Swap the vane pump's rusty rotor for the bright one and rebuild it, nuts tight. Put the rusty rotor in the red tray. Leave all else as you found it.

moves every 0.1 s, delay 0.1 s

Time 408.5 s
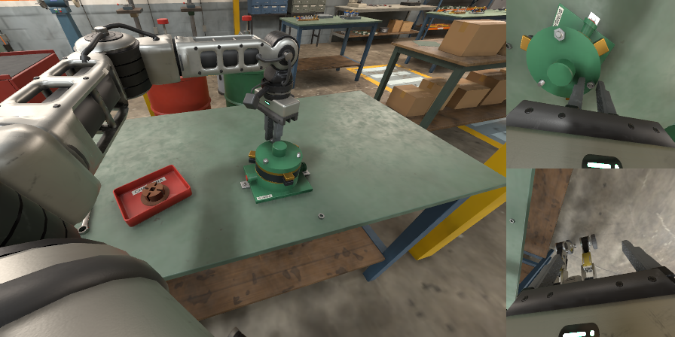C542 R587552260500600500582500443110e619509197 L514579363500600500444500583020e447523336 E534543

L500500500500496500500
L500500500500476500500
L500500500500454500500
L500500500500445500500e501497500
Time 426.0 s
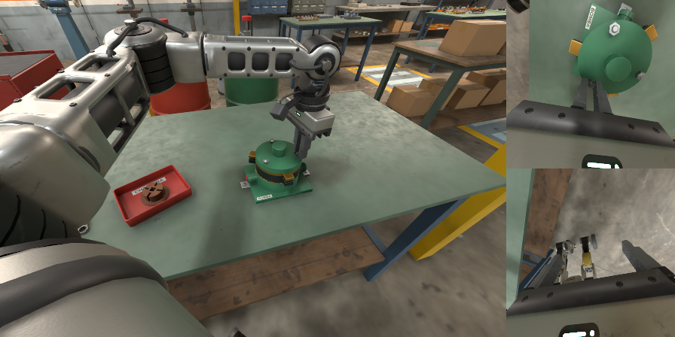C542 R587552260500600500582500443110e619510197 L529578348500600501461500592012e458521336 E534543

hold
hold
L500500500499491500500
L500501499499469500500
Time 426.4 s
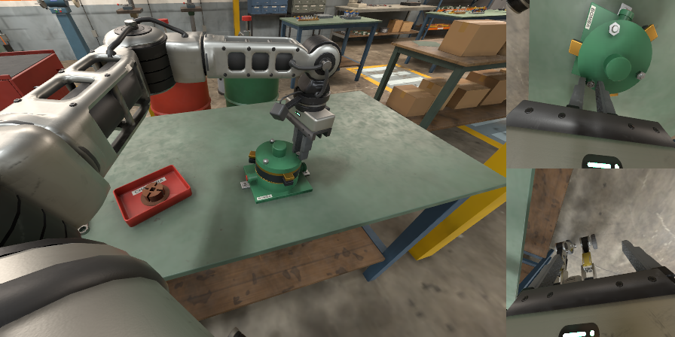C542 R587552260500600500582500443110e619510197 L529578348500600501461500592020e458521336 E534543

L500501498500451500500
L500501499500444500500
L500500500500443500500
L500500500500443500500e500494499
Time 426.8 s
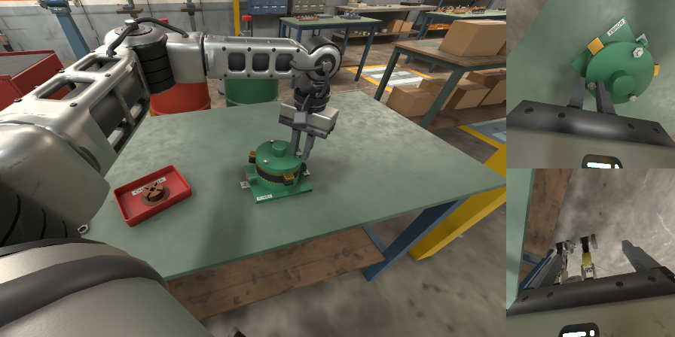C542 R587552260500600500582500443110e619510197 L529579347500600500414500551020e458521336 E534543

L500500500500443500500
L500499500500442500500
L500499500499442500500
L500500500500443499500
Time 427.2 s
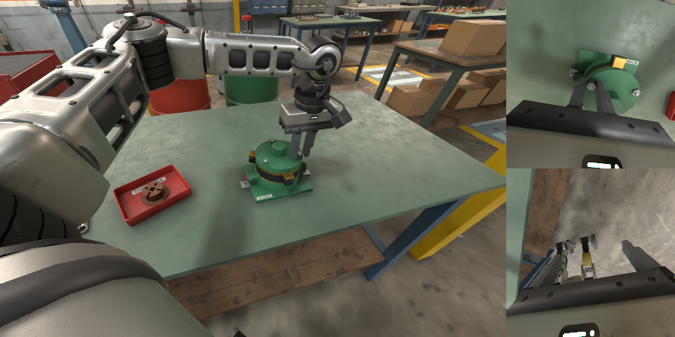C542 R587552260500600500582500443110e619509197 L529578347500600500406500467020e458519336 E534543

L500500500500443499500
L500500500500443500500e500493499
L500500500500443500500
L500499500500443500500
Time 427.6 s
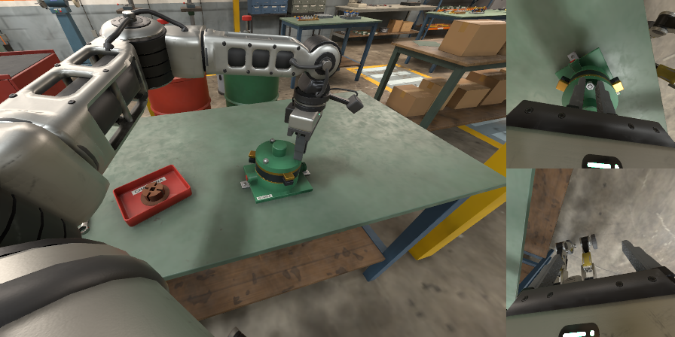C542 R587552260500600500582500443110e619509197 L529579347500600500465500406020e458518336 E534543

L499500500500442500500
L500500500500442500500
L500500500500443500500
L500500501500443500500
